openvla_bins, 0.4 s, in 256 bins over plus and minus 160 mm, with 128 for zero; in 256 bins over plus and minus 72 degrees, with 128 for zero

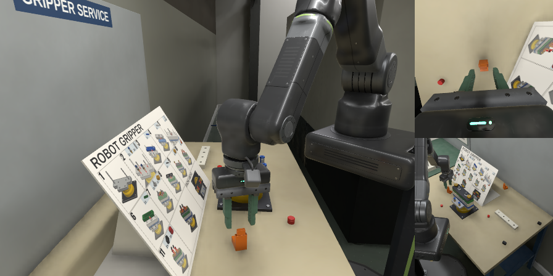R 71 177 560, 3 95 32, -98 9 -17, 42. Base. Camera 1201, -3 -95 -32

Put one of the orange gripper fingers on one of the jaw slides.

129 145 135 128 129 128 96 128 128 128
